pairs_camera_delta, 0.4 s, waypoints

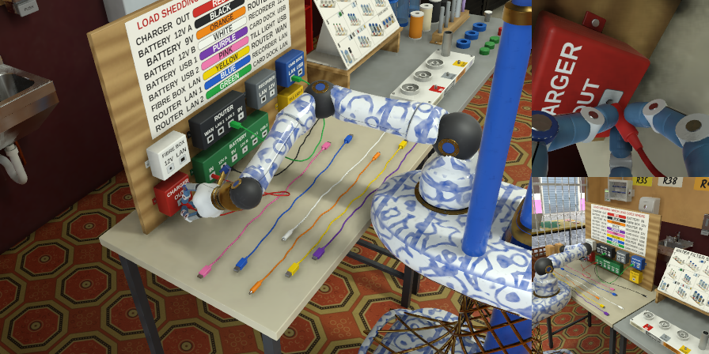R -206 72 1450, -64 14 76, 43 88 21, 7, tips 0 -11 143, 10 7 146, -10 6 146. Base. Camera 975, -8 -80 -60

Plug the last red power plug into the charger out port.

position x=-3 y=-2 z=+3 rotation rx=+1.3 ry=-1.1 rz=+1.2 grip=-2 thumb thumb_x=+0 thumb_y=+9 thumb_z=-5 index index_x=-25 index_y=-10 index_z=-16 middle middle_x=+24 middle_y=-8 middle_z=-16 | base forward=+0 left=+0 turn_left=+0.0
